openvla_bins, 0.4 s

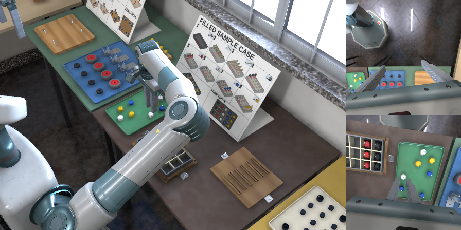R -80 -32 1440, 1 67 74, -59 -59 55, 24. L -600 -330 1415, 1 68 74, -70 -52 49, 128. Base. Camera 1093, -1 -68 -74

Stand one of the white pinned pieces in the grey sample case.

127 135 135 128 128 128 47 128 128 128 128 128 128 255 128 128 128
